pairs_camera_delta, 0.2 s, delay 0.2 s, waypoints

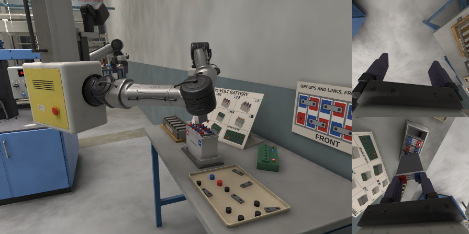R 107 -112 1006, 3 96 27, -70 22 -68, 45. L -378 -308 1536, 3 96 27, 84 12 -52, 94. Base. Camera 477, -3 -96 -27

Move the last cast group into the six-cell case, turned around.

R: position x=+8 y=+3 z=-21 rotation rx=+0.2 ry=+6.7 rz=+1.9 grip=-9 | L: position x=+1 y=+0 z=+0 | base forward=+0 left=+0 turn_left=+0.0
